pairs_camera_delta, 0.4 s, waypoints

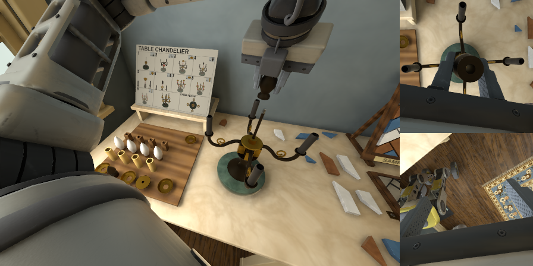R 439 150 -57, 0 72 69, 80 41 -43, 110. L 155 -109 304, 26 33 91, 85 36 -37, 33. Base. Head 36 44. Camera 510, 0 -72 -69

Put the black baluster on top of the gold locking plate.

R: position x=+0 y=+0 z=+0 | L: position x=+12 y=+16 z=+7 rotation rx=+0.0 ry=+0.7 rz=+0.2 grip=-33 | base forward=+0 left=+0 turn_left=+0.0
